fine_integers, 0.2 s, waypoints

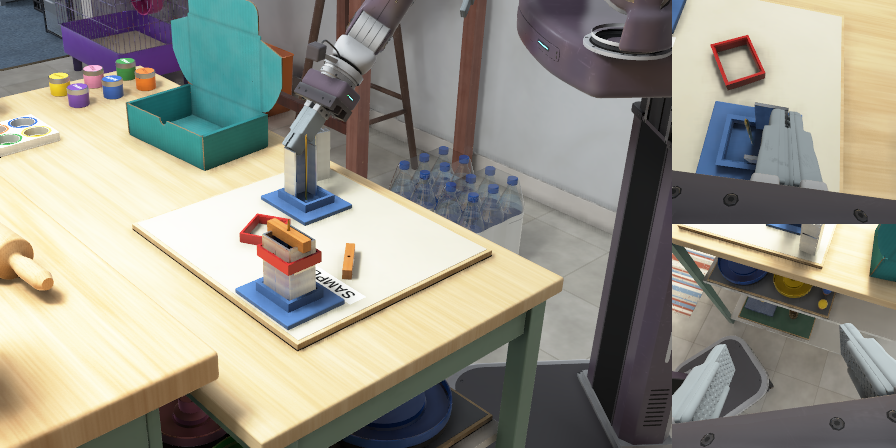R 272 -215 1075, 39 56 -73, 88 -45 13, 94. L 555 105 931, 57 41 -71, 58 -82 -1, 3. Base. Camera 605 1478 1532, -8 -87 -48, -100 8 1
27205,-21495,107529,-22583,-14649,-9804,9400,55521,10537,93083,-25760,-8172,-10608,251,0,0,0

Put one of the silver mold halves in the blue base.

27239,-21490,107519,-22586,-14652,-9800,9400,55532,10486,93086,-25757,-8167,-10613,1251,-26,-4,0
